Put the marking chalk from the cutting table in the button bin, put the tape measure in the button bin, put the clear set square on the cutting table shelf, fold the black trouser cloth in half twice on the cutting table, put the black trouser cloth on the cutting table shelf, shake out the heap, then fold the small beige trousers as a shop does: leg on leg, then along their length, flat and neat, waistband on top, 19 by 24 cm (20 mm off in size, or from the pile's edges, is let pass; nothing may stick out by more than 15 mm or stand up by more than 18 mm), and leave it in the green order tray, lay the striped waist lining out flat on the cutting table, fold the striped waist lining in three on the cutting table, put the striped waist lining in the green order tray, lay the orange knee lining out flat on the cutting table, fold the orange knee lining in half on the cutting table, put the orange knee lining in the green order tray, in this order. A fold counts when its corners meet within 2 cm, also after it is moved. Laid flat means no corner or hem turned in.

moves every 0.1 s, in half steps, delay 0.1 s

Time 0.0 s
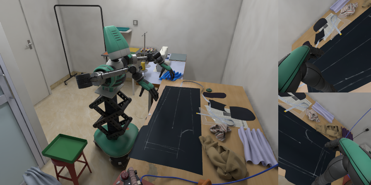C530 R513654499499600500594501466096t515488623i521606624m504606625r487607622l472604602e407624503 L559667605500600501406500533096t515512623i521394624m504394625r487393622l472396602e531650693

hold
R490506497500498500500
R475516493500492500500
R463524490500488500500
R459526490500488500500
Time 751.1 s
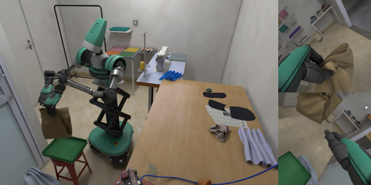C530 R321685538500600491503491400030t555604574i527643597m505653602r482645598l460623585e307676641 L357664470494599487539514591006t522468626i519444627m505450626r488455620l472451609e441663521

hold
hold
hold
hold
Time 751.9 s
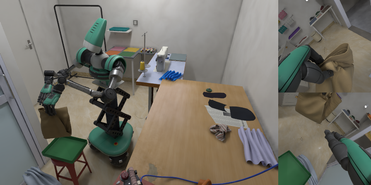C530 R320686538500600492502492400030t555604574i527643597m505653602r482645598l460623585e307676642 L356664470494599487540514591006t522468626i519444627m505450626r488455620l472451609e439663520

hold
hold
hold
hold
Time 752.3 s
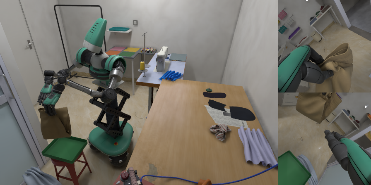C530 R320685538500600492502492400030t555604574i527643597m505653602r482645598l460623585e307676642 L356664470494599487540514591006t522468626i519444627m505450626r488455620l472451609e439663520

hold
hold
hold
hold
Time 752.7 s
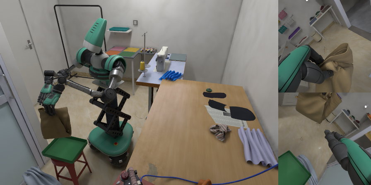C530 R320686538500600492502492400030t555604574i527643597m505653602r482645598l460623585e307676642 L356664470494599487540514591006t522468626i519444627m505450626r488455620l472451609e439663520

hold
hold
hold
hold
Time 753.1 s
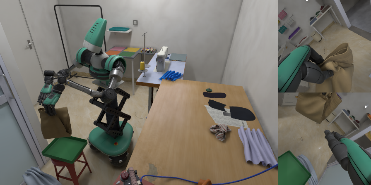C530 R320686538500600492502492400030t555604574i527643597m505653602r482645598l460623585e307676642 L356664470494599487540514591006t522468626i519444627m505450626r488455620l472451609e439663520

hold
hold
hold
hold
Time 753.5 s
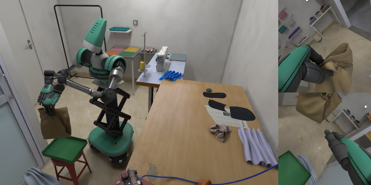C530 R320686538500600492502492400030t555604574i527643597m505653602r482645598l460623585e307676642 L356664470494599487540514591006t522468626i519444627m505450626r488455620l472451609e439663520

R500508500e500510500 L500506500e494514503
R500522500e500524498 L500522500e488534503
R500536500e498542496 L500538500e486552501
R500546500e495550494 L498546498e486562499
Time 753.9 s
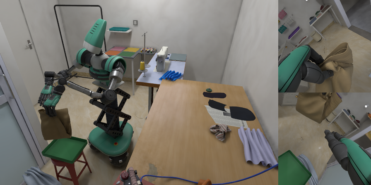C530 R320689538500600492502492400030t555604574i527643597m505653602r482645598l460623585e307678642 L356668470494599487540514591006t522468626i519444627m505450626r488455620l472451609e438667521

R500556500502500498500e496556496 L498554498502500500500e486568499
R498552500e496556496 L500552500e488566499
R500544500e493552495 L500544502e488560497
R500540500e493550493 L500538502e487556495
